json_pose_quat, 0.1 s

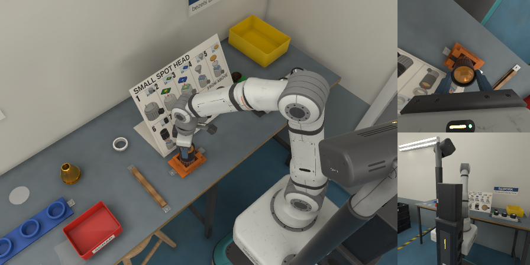R 445 171 99, 0 1 -100, -65 76 0, 55. Base. Camera -60 553 1120, 43 -37 -83, -65 -76 1
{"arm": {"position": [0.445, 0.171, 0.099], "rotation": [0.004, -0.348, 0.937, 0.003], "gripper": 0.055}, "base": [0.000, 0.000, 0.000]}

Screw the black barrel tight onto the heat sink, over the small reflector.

{"arm": {"rotation": [0.004, -0.357, 0.934, 0.003], "gripper": 0.067}}
